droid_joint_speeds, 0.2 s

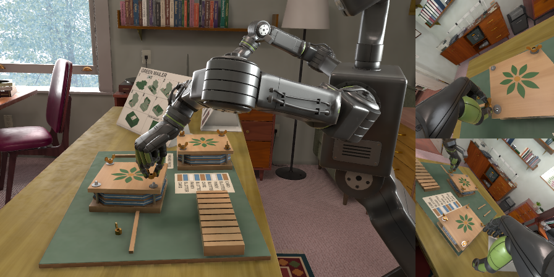R joints 106 64 -80 105 105 -74 -2, 463 -236 271, 0 -1 -100, 69 72 0, 65, tips 15 7 124, 21 87 125, 4 87 125, -13 87 121, -27 90 109. L joints 117 52 -122 113 65 -83 107, 494 299 125, -1 0 -100, -72 -70 1, 3, tips 16 -34 124, 16 -59 126, 6 -45 64, -10 -42 56, -22 -41 51. Torso joints 395. Base. Camera 23 1074 508, 36 -88 -31, -92 -38 2

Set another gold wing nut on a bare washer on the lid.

[0.00, 0.00, 0.00, 0.01, 0.00, 0.00, 0.01, 0.32, 0.000, 0.000, 0.000, 0.000, 0.000, 0.000, 0.000, 0.000, 0.000, 0.000, 0.000, 0.000, 0.000, 0.000, 0.000, -0.02, 0.03, 0.02, 0.01, -0.02, -0.01, -0.01, 1.00, 0.000, 0.000, 0.000, 0.000, 0.000, 0.000, 0.000, 0.000, 0.000, 0.000, 0.000, 0.000, 0.000, 0.000, 0.000, 0.000, 0.000, 0.000, 0.00]
